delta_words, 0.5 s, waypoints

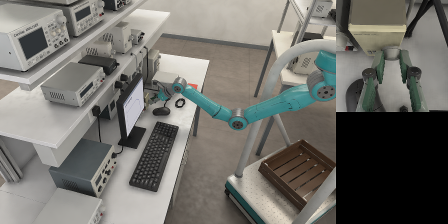R -81 886 1181, -70 67 25, 25 -9 96, 23. Camera 1842, 2 64 77, 100 -2 0

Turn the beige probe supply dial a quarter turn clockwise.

R right 1 down 1 away 3 tipnear 21 tipleft 6 close 5
